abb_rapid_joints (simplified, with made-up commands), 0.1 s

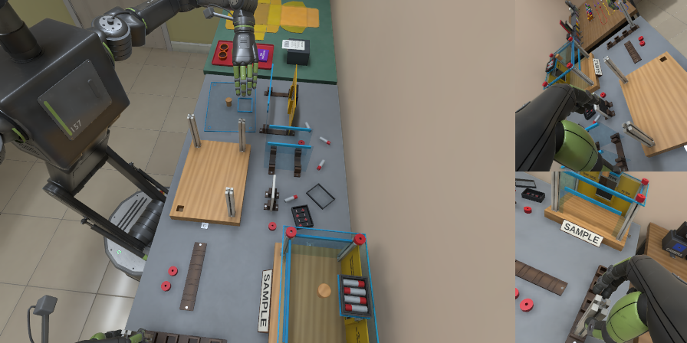R joints 49 83 -58 95 111 -48 -12, 453 -395 177, -10 30 -95, 95 30 0, 32, tips 15 23 124, 23 69 126, 7 70 125, -10 40 66, -21 40 60. L joints 71 86 -56 108 122 -73 -44, 390 332 315, 4 -7 -100, -42 90 -8, 96, tips 15 12 123, 21 -106 124, 4 -106 125, -13 -107 122, -28 -104 102. Torso joints 452. Base. Camera 711 -321 892, -20 52 -83, 92 39 3
T_ROB_R: MoveAbsJ [48.8,83.4,-57.9,95.0,110.6,-47.8,-12.5], v10, fine, tool0;
T_ROB_R: g_MoveTo 32.1;
T_ROB_R: Set_thumb [15.3,22.7,124.4];
T_ROB_R: Set_index [23.3,69.3,125.7];
T_ROB_R: Set_middle [6.5,70.3,125.2];
T_ROB_R: Set_ring [-9.8,40.2,66.0];
T_ROB_R: Set_little [-21.4,39.5,59.5];
T_ROB_L: MoveAbsJ [70.6,85.9,-56.0,107.8,121.6,-73.3,-44.1], v10, fine, tool0;
T_ROB_L: g_MoveTo 96.0;
T_ROB_L: Set_thumb [15.1,12.0,123.1];
T_ROB_L: Set_index [21.1,-105.6,124.2];
T_ROB_L: Set_middle [4.0,-106.2,125.3];
T_ROB_L: Set_ring [-12.5,-106.9,121.5];
T_ROB_L: Set_little [-28.1,-104.4,102.2];
Set_torso [451.8];
Set_base [0.0,0.0,0.0];

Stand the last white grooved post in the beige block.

T_ROB_R: MoveAbsJ [47.8,83.2,-58.3,94.7,110.7,-46.6,-13.4], v80, fine, tool0;
T_ROB_R: g_MoveTo 23.6;
T_ROB_R: Set_thumb [15.3,26.7,124.4];
T_ROB_R: Set_index [23.3,63.3,125.7];
T_ROB_R: Set_middle [6.5,65.3,125.2];
T_ROB_R: Set_ring [-9.8,40.3,65.3];
T_ROB_R: Set_little [-21.3,39.5,59.6];
